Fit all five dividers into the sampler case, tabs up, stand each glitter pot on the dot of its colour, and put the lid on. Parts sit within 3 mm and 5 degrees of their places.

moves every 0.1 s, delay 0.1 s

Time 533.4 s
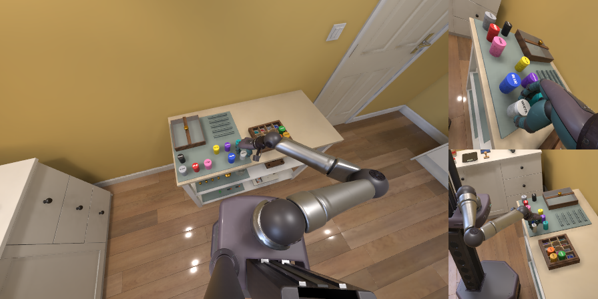C559 R525684358500600500414500551031t515522625i524568626m507569626r490541566l478539559e618618291

Rt504538485i498483494m499483492r500500497
Rt505541482i498480493m499481491r500500497l501500497
R499494499t505541482i497478493m499479491r500500497
R499483499i497478492r500500497l501500498
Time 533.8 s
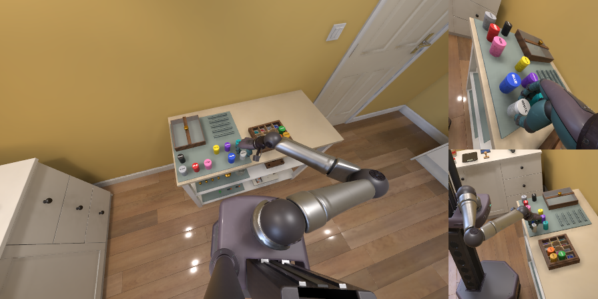C559 R525684358500600500414500551027t515525624i524568625m506568625r490541563l479539557e618618291

R500469499r500500497l500501498e502486498
R501456499r500500497l500500498e502478498
R509454504l500500498e503481494
R524460512r500501497l500501498e504486489
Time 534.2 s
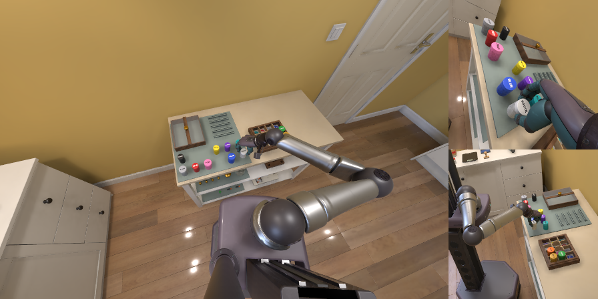C559 R525676358500600501414500551027t515525624i525567625m506567625r490540559l479540554e619614291

R539472522499500500500e504496487
R550486527499499500500e504505486
R555494530r499501499l500501499e503508489
R557498531e502509492
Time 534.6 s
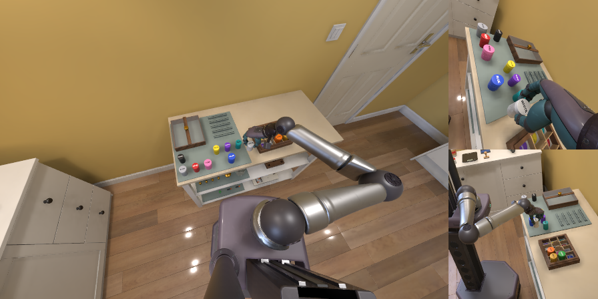C559 R536666364500600500414500551027t515525624i525567625m506567625r490541557l478541552e620612287

R558499531499499499500e500511498
R557498531
R553500529499498499500
R546499525
